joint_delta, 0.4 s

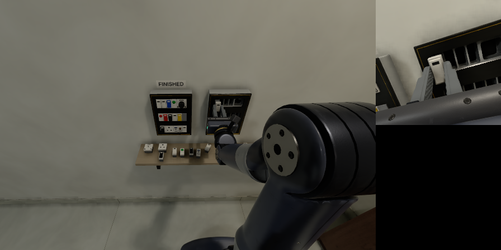R joints -3 16 121 3 -57 -2, 558 13 1109, 98 0 18, 0 -100 0, 21. Torso joints 423. Base. Camera 26 152 1459, 77 -1 -64, -2 -100 0

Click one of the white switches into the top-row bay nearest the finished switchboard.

R502527462498512501492 B500500500
